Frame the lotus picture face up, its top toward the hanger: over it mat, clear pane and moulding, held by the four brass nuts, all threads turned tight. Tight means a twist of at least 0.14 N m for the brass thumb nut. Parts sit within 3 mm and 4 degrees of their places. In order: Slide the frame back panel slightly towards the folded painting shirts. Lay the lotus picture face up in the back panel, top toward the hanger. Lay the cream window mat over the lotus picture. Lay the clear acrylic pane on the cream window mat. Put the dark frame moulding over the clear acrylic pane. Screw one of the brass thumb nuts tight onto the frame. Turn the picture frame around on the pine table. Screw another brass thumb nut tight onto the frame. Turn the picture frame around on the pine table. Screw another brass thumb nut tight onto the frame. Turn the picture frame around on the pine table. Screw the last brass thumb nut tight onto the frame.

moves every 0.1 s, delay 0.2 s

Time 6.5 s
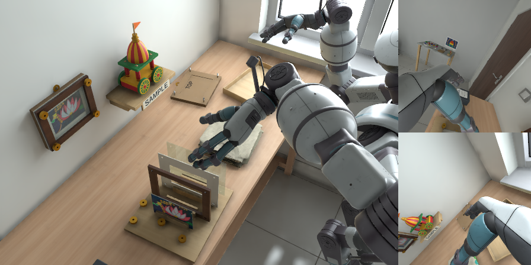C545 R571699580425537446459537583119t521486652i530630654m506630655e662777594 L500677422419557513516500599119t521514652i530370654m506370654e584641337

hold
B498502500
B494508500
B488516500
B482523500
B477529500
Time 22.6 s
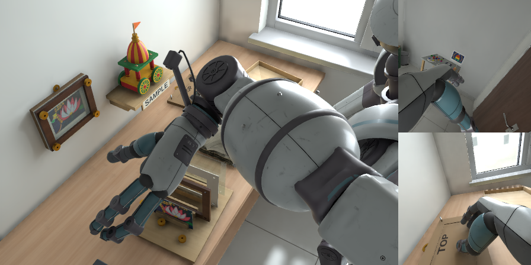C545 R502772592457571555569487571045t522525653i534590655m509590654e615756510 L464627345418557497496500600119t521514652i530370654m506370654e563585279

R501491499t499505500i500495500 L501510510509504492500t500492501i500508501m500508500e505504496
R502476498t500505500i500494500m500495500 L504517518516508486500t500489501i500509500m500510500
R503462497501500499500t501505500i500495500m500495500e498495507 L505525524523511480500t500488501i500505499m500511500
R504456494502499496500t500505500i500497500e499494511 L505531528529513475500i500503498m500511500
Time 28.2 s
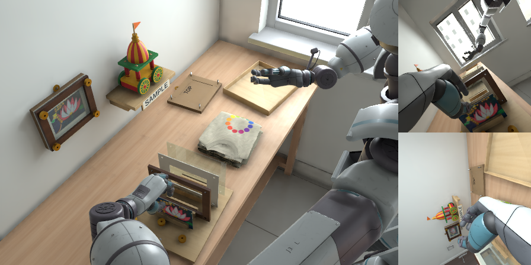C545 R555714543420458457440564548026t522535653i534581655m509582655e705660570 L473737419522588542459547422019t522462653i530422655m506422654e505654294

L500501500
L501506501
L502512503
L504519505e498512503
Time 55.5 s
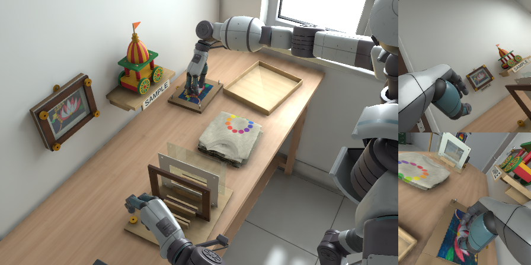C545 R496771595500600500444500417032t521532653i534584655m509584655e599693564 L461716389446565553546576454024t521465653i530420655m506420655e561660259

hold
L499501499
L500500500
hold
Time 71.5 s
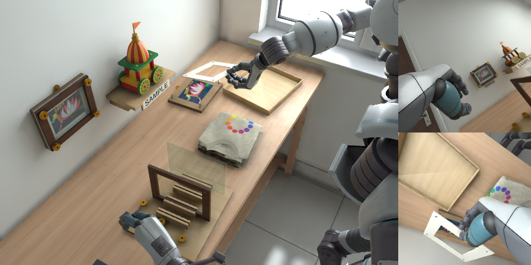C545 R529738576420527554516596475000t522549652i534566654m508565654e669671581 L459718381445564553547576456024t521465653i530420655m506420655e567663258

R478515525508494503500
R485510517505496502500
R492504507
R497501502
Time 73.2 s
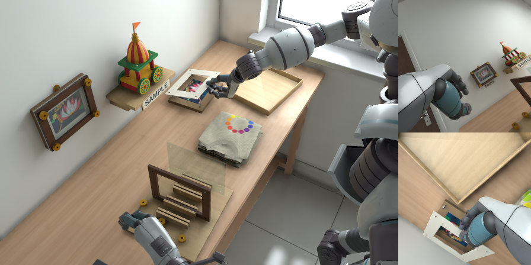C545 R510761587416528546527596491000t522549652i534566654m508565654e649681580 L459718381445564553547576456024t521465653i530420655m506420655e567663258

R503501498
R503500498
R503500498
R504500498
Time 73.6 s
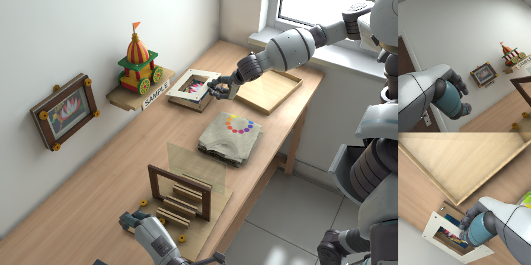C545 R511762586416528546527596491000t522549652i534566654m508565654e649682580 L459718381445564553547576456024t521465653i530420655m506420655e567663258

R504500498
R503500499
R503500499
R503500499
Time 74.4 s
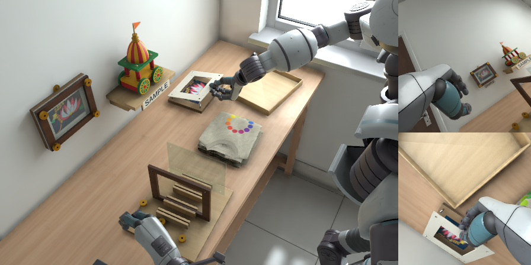C545 R514763585416529545528596491000t522549652i534566654m508565654e651681580 L459718381445564553547577456024t521465653i530420655m506420655e567663258

R499505501
R501501499
R501499499
R500498500
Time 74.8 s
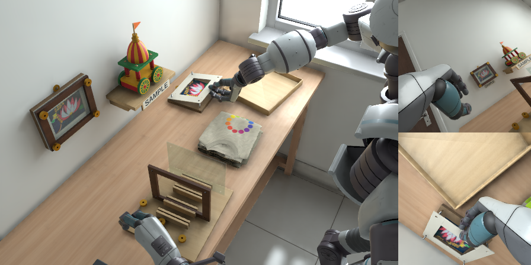C545 R513766586415529544528596492000t522549652i534566654m508565654e650682580 L459718381445564553547576456024t521465653i530420655m506420655e567663258

hold
hold
hold
R500502500500500499500t503531485
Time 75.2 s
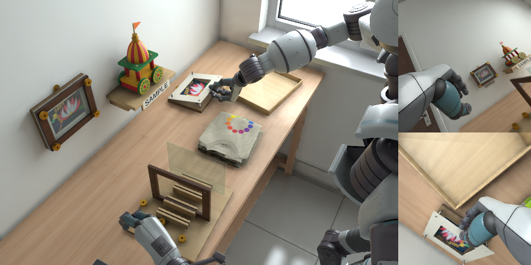C545 R513765586415529544528596492000t522549652i534566654m508565654e650682580 L459718381445564553547577456024t521465653i530420655m506420655e567663258

R500505500499500497500
R499506500498499495500
R499506500497500495500
R499505500496500494500e489494501
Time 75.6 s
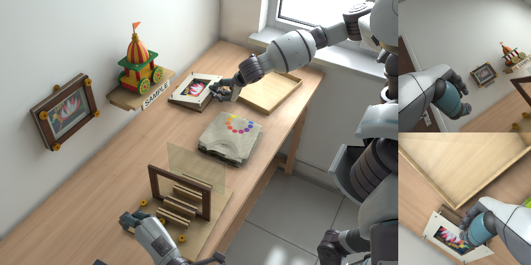C545 R513766586416531544530595491000t522549652i534566654m508565654e650682580 L459718381445564553547577456024t521465653i530420655m506420655e567663258

R500504500496500493500
R500502501497500494500
hold
hold
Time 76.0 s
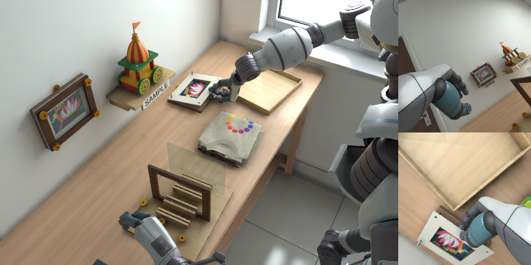C545 R513768586418540542538592487000t522549652i534566654m508565654e646680580 L459718381444564553547577456024t521465653i530420655m506420655e567663258

hold
R499502501499500498500t501517494i498493497m499492496
R499501501498500496500t501500500i500499500m500499500
R499502500498500495500t500499500i500501500m500501500
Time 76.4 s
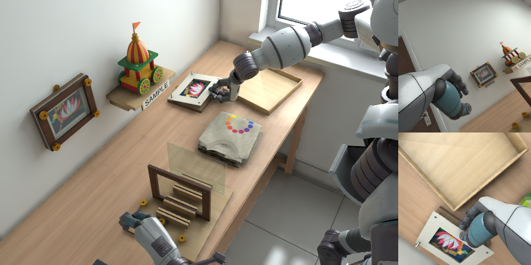C545 R513768586420543542541590486000t522548652i534566654m508565654e645680580 L459718381445564553547577456024t521465653i530420655m506420655e567663258

R499502500497500495500
R499503501497500495500t500501499i500501499m500501499
R499503502497500494500t500501499i500502500m500502500
R500504500497500494500t500498499i500506500m500506500
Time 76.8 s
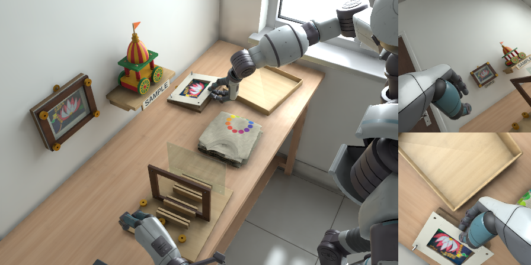C545 R513769586422549540546587483002t522544653i534567654m508566654e643679580 L459718381445564553547577456024t521465653i530420655m506420655e567663258

R502506499497500495500t500498500i500506501m500508501
R504507498t500498500
R506507497500500498500
R508506496500500498500i500501500m501501500
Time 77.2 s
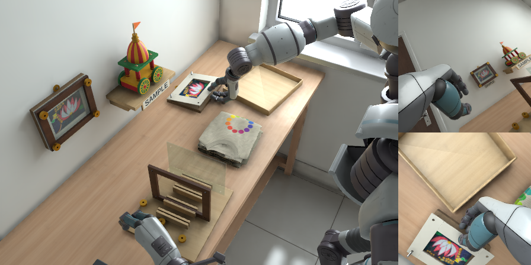C545 R514770585426555538552583480015t522537653i534573654m508572654e640678580 L459718381445564553547577456024t521465653i530420655m506420655e567663258

R509503496498500497500t499507499m501501500
R504495500495500491500t499509499m501502500
R497488504493500485500t500511498i500501500m500502500
R491488506491500482500t501511498
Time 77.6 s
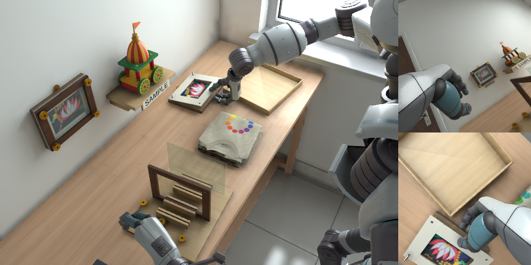C545 R517770584428558537555581479021t521532654i534574654m509574654e641678580 L459718381445564553547577456024t521465653i530420655m506420655e567663258

R490493505490500481500t501507499
R492497504491500482500t500499500
R496500503492500484500t500497501e464497494
R497502501493501486500t500496501
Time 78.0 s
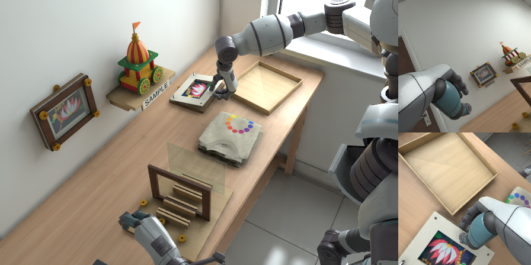C545 R515767585447581527575559469010t521544652i534575654m509575654e626675579 L459718381445564553547576456024t521465653i530420655m506420655e567663258

R497504500494501488500t500497501
R498508501496500490500
R499512502497500492500t500499500
R499515502497500494500
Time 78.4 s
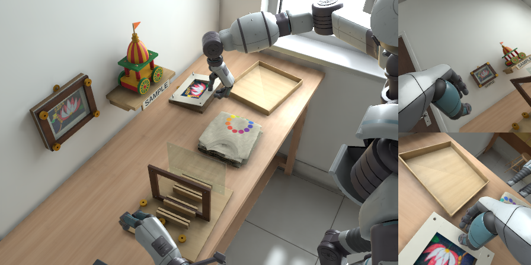C545 R514767585460590520582544464015t521539653i534575654m509575654e617674577 L459718381444564553547577456024t521465653i530420655m506420655e567663258

R499518502
R499519502t501505500
hold
R498518502499500496500t502509499
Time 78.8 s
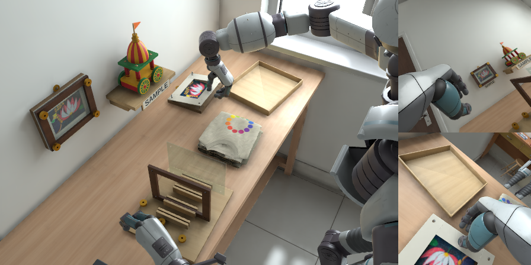C545 R515768585464591518584541463021t520533654i534575654m509575654e614675576 L460718381444564553547577456024t521465653i530420655m506420655e567663258

Rt502511499
Rt503512498
R498517502t503512498
R496511502t503513498
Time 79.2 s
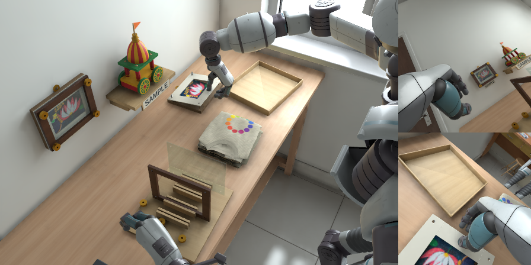C545 R515768585463591518584541463021t520534654i534575654m509575654e614675576 L460718381444564553547577456024t521465653i530420655m506420655e567663258

R494505502t503514498
R495502502t503514498
R498501501t502511498
R500501500
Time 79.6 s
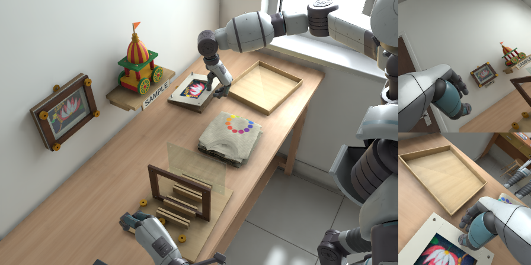C545 R513767585465592518584539463014t522541653i534575654m509575654e612675575 L459718381445564553547576456024t521465653i530420655m506420655e567663258

R501502499
R501503498t501503498
R501503498t500501499
R501503498t500500499
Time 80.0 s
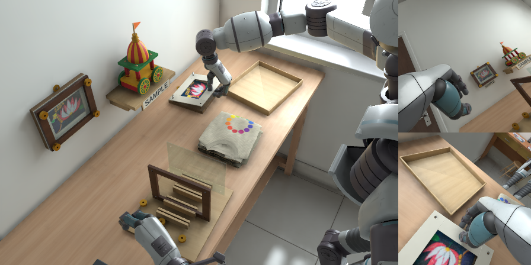C545 R513766585466592518585538463009t523546653i534575654m509575654e611675575 L459718381445564553547577456024t521465653i530420655m506420655e567663258

R501503498t499499500i499499500
Rt499498500
R502503499t498497501
Rt498497501
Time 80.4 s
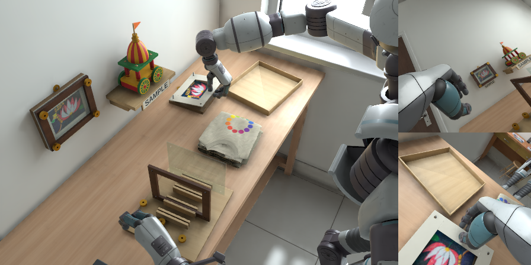C545 R513766584467593518585538463010t523545652i534575654m509575654e611675575 L459718381445564553547577456024t521465653i530420655m506420655e567663258

Rt498497501
Rt498497501
hold
hold
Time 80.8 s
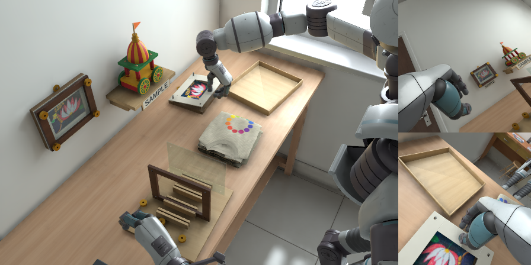C545 R514767584467593518585538463012t522542653i533574654m509575654e612675575 L459718381445564553547577456024t521465653i530420655m506420655e567663258

Rt499498500
R500502501t499498500
R500501501
R499500500
R499500500
R500500500t500499500
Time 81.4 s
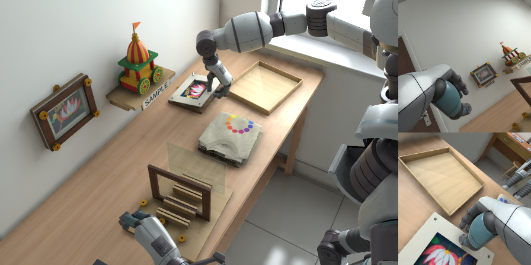C545 R514767584467593517585537463015t520539653i533574654m509575654e612675575 L459718381445564553547577456024t521465653i530420655m506420655e567663258

Rt501500500
R501500500t501501500
R501500499
Rt500502500
R501501499t500502500
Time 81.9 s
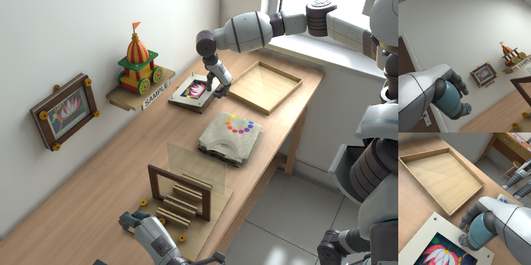C545 R514766584467593518585537463015t521539653i533574654m509575654e612675575 L459718381445564553547577456024t521465653i530420655m506420655e567663258

hold
hold
hold
hold
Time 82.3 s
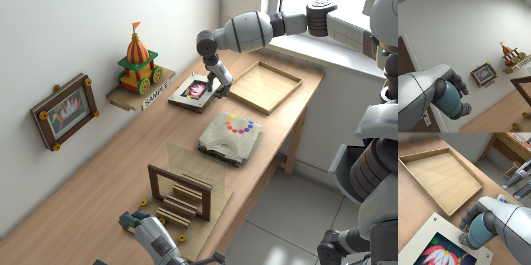C545 R514766584467593518585537463013t521541653i533574654m509575654e612675575 L459718381445564553547577456024t521465653i530420655m506420655e567663258

R500497500t500496500i501504500m500504500
R500495500t500493500i501508500m500507500e501494501
R498496498502500503500t500492500i500508500m500508500
R496499496504500507500
R497503497505500509500
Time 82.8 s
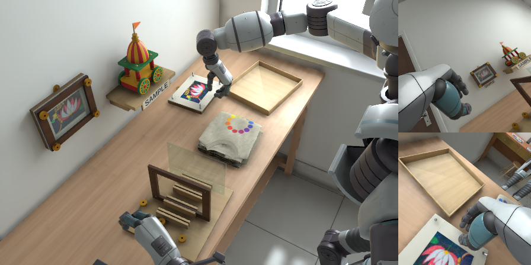C545 R514765584467593518585537463019t521538653i534578654m509578654e612674575 L459718381445564553547577456024t521465653i530420655m506420655e567663258

R499506499505500510500i500501500
R499507501504500509500
R496505502503500507500
R492502504502500504500
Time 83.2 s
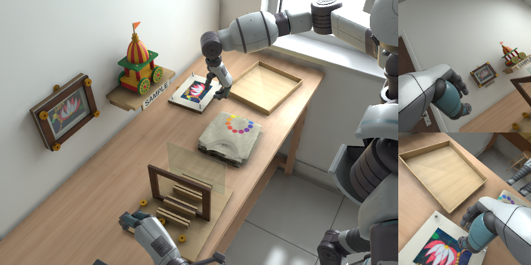C545 R512766583456587524580549466030t521533653i533583654m509584654e617674577 L459718381445564553547577456024t521465653i530420655m506420655e567663258

R490501505
R490500505
R492499504
R495498503
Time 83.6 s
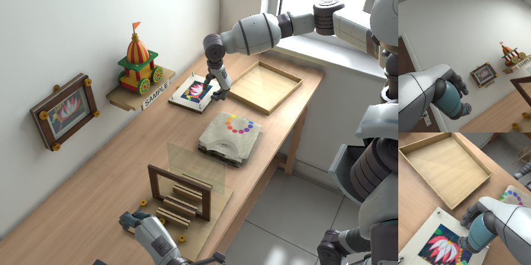C545 R509767585451583526577556467030t521533653i533583654m509584654e618675577 L459718381445564553547577456024t521465653i530420655m506420655e567663258

R497496501
R499496500
R500496500
R501498500
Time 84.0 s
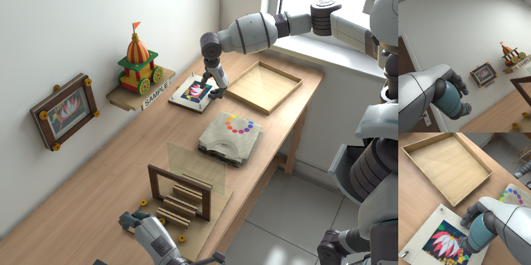C545 R507766586451583526577555467030t521533653i533583654m509584654e616675576 L459718381445564553547576456024t521465653i530420655m506420655e567663258

R502501499
R503503499
R502504499
R501503499
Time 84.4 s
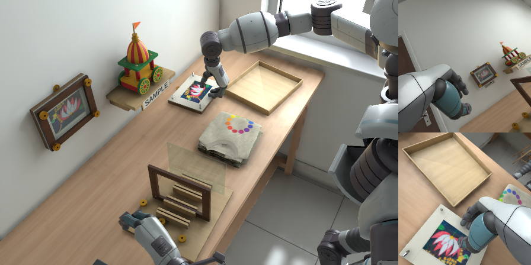C545 R507765586451583526577555467030t521533653i533583654m509584654e617675577 L459718381445564553547577456024t521465653i530420655m506420655e567663258

R501503499
R501503499
R502503499
R502503499
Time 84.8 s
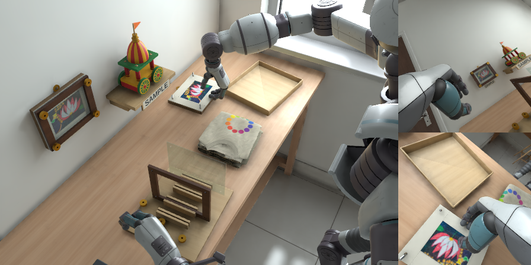C545 R508767585451583526577556467030t521533653i533583654m509584654e617675577 L459718381445564553547577456024t521465653i530420655m506420655e567663258

R502502499e502497501
R502502500
hold
Rm500502501
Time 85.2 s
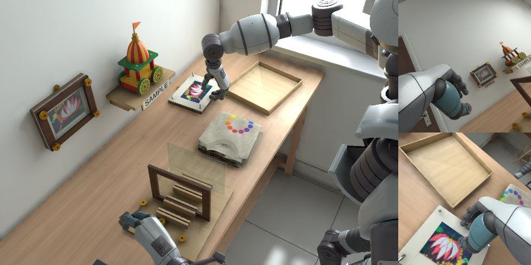C545 R508767585451583526576556467029t521533653i533582654m509582654e617675577 L459718381445564553547577456024t521465653i530420655m506420655e567663258

hold
Ri501502501m500503502
R501497500
R501493500i501503501m500504502
R502486499i500501500
R503478497m500500499
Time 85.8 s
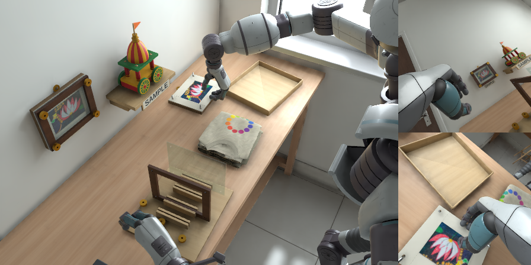C545 R509767585451583526577555467030t521533653i534583655m509584655e618674577 L459718381445564553547576456024t521465653i530420655m506420655e567663258

R503472493499501500500i499499500m500499499
R502470488498504500500m500498499
R499468479497507499500e499487502
R497467471496511498500e494488500
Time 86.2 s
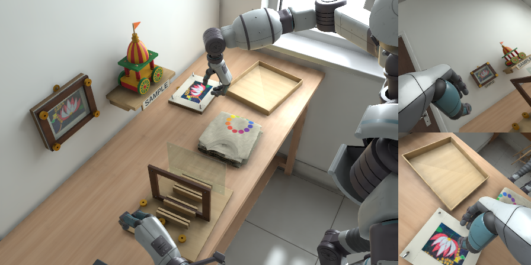C545 R510759584451583526576555467031t521533653i534584655m509584655e620671578 L459718381445564553547577456024t521465653i530420655m506420655e567663258

R494467463494513498500e490489499
R493468458493515498500e488491498
R493469456493516498500e486493497
R492468456493516498500e486492497
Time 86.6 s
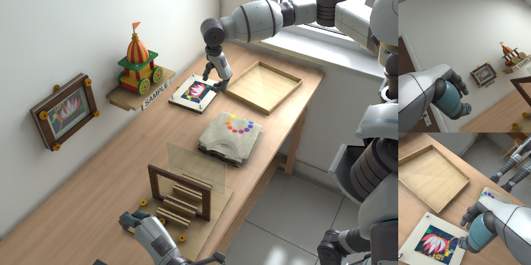C545 R509745572456585528571552453030t521533653i533583655m509583654e619666579 L459718381445564553547577456024t521465653i530420655m506420655e567663258

R492470456493517498500
R492473455493517498500
R492473453492517498500
R492475453492517498500e485495495
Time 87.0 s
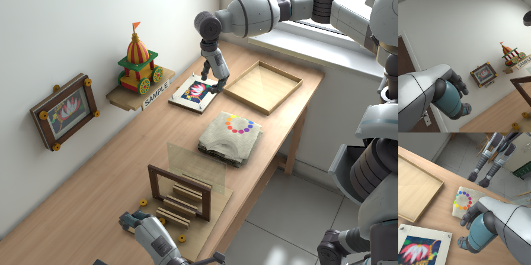C545 R507732554465589529559545433030t521533653i533583655m509583654e613663577 L459718381445564553547576456024t521465653i530420655m506420655e567663258

R491477452492518498500e484495495
R491479451492519498500e484497494
R492483449491519498500e485501494
R491483449491519498500e486500494
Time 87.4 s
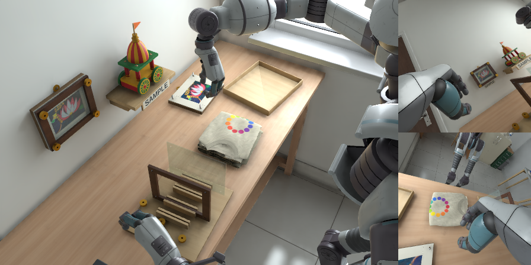C545 R504721534475593528540536416030t521533653i533583655m509583654e607661575 L459718381445564553547577456024t521465653i530420655m506420655e567663258

R492488449491519498500e485503493
R491490448492519498500e485503493
R491493447491519499500e486505493
R491497447491520499500e487506493
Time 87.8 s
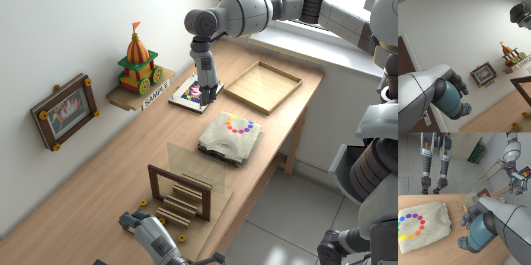C545 R502714512486596523516525404030t521533653i533583655m509583654e600661572 L459718381445564553547577456024t521465653i530420655m506420655e567663258

R492499448491520498500e487507493
R492502448491520498500e486508492
R492505447491520499500e487510492
R492506449491519499500e487509491
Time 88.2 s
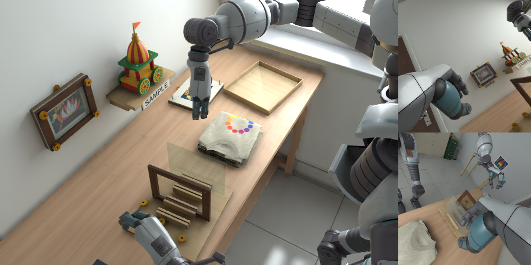C545 R499712490494599515489514402030t521533653i533583655m509583654e594663569 L459718381445564553547577456024t521465653i530420655m506420655e567663258

R493512455492517499500
R494517463493514499500
R496519476495509500500
R498515487497505501500
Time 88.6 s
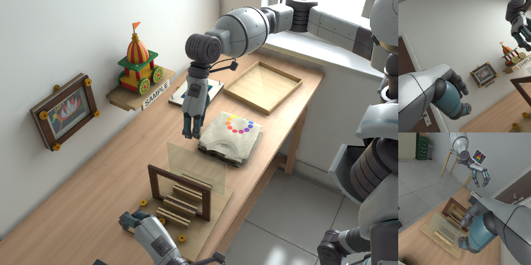C545 R496715469500600504463504407030t521533653i533583655m509583654e588666565 L459718381445564553547577456024t521465653i530420655m506420655e567663258

R499509495499502501500
hold
hold
hold
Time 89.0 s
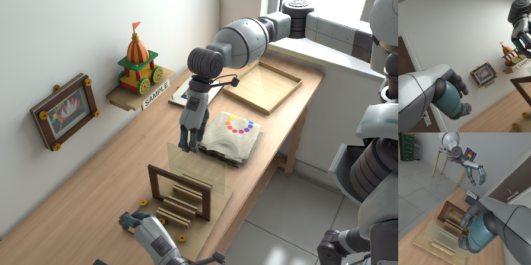C545 R495721462500600500454500411030t521533653i533583655m509583654e586670563 L459718381445564553547576456024t521465653i530420655m506420655e567663258

R500505500t500501500i500498500m500498500
R500511501t501503499i500497499
R500518501t501508499i500495499m500497499
R499523501t501500500i500499500m500499500e501509499
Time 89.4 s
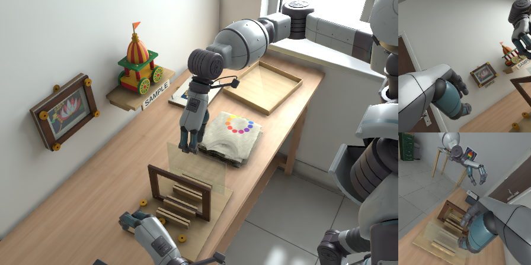C545 R495723462500600500454500411028t521534653i533582655m509582654e586672563 L459718381445564553547576456024t521465653i530420655m506420655e567663258

R499525501t500503499i500498499m500498499e501509499
R500522501t499497501i500502501m500501501
R500515500i500502500
R500510500
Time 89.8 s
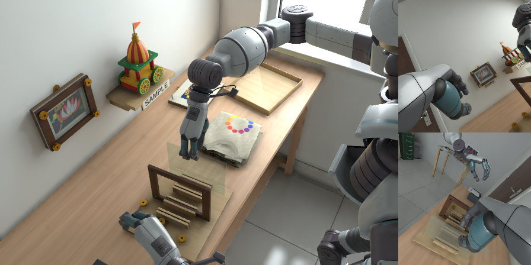C545 R495732462500600500454500411022t522537652i533579654m509580654e587675563 L459718381445564553547576456024t521465653i530420655m506420655e567663258

R500505500
hold
hold
Rt500503500i500499500m500498500
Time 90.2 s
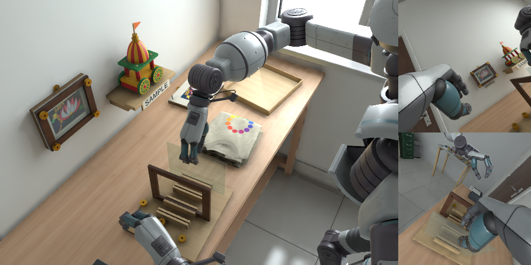C545 R495735462500600500454500411026t521535653i533582654m509581655e587678563 L459718381445564553547577456024t521465653i530420655m506420655e567663258

Rt500506500i500496500m500494500
hold
Rt500505500i500496500m500494500
Rt500505500i500496500m500494500
Rt500505500i500496500m500494500
Rt500505500i500495500m500494500
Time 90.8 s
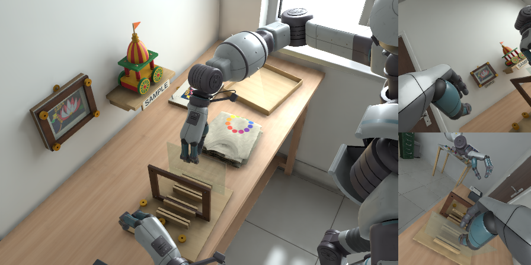C545 R495735462500600500454500411015t521541653i533577654m509575655e587678563 L459718381445564553547577456024t521465653i530420655m506420655e567663258

Rt500505500i500495500m500494500
Rt500505500i500495500m500495500
Rt500501500i500495500m500498499
Ri500495500
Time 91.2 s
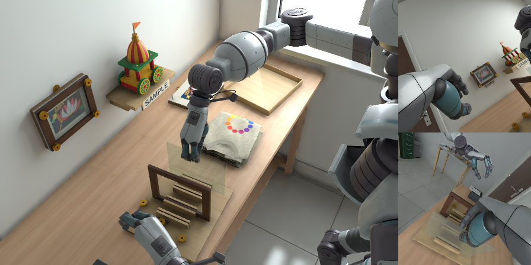C545 R495735462500600500454500411004t521546654i533572655m509568655e587678563 L459718381445564553547577456024t521465653i530420655m506420655e567663258

Rt500500499i500495500
Rt501515495i499495498m499492497
Rt503529489i498490495m499487494
Rt505538483i497486493m498483491
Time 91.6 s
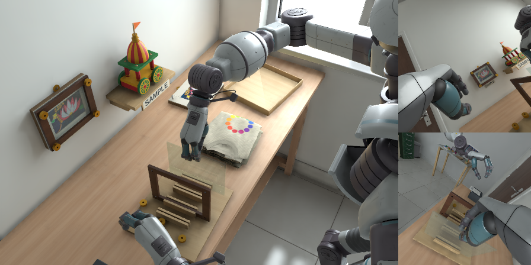C545 R495735462500600500454500411001t521546654i534567655m509567655e587678563 L459718381445564553547576456024t521465653i530420655m506420655e567663258

Ri497485493m498483491
Rm499482490
R500499500
Rt505535484
